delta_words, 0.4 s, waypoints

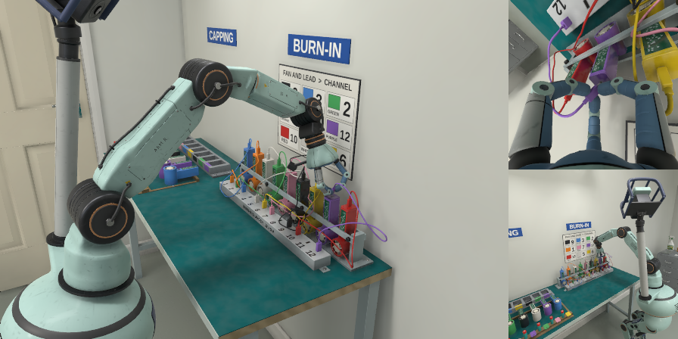R 230 506 1092, 33 91 -26, 56 3 83, 12, tips 0 -13 132, 14 8 132, -10 8 132. Base. Camera 683, 0 37 93, 100 1 0

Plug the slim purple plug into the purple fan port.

R right 5 down 4 near 1 close 12t500506497i495497497m505495497 B500500500
